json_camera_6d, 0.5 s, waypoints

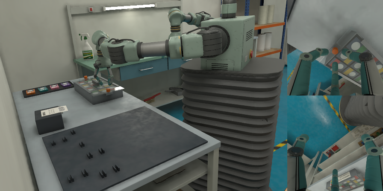R 204 -249 1462, 7 94 34, -62 31 -72, 142, tips 0 -82 147, 71 41 147, -71 41 147. L -208 -75 1307, 7 94 34, -98 14 -17, 41, tips 0 29 147, 24 -14 146, -25 -14 147. Base. Camera 478, -8 -94 -34
{"right": {"position": [0.204, -0.249, 1.462], "rotation": [0.783, 0.155, -0.603, -0.618, 0.307, -0.724], "gripper": 0.142, "thumb": [0.000, -0.082, 0.147], "index": [0.071, 0.041, 0.147], "middle": [-0.071, 0.041, 0.147]}, "left": {"position": [-0.208, -0.075, 1.307], "rotation": [0.206, 0.318, -0.926, -0.976, 0.139, -0.169], "gripper": 0.041, "thumb": [0.000, 0.029, 0.147], "index": [0.024, -0.014, 0.146], "middle": [-0.025, -0.014, 0.147]}, "base": [0.000, 0.000, 0.000]}

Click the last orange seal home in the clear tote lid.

{"right": {"position": [0.204, -0.249, 1.462], "rotation": [0.783, 0.155, -0.602, -0.618, 0.307, -0.724], "gripper": 0.142, "thumb": [0.000, -0.082, 0.147], "index": [0.071, 0.041, 0.147], "middle": [-0.071, 0.041, 0.147]}, "left": {"position": [-0.237, -0.116, 1.188], "rotation": [0.206, 0.317, -0.926, -0.976, 0.141, -0.169], "gripper": 0.074, "thumb": [0.000, 0.046, 0.147], "index": [0.040, -0.023, 0.147], "middle": [-0.040, -0.023, 0.147]}, "base": [0.000, 0.000, 0.000]}
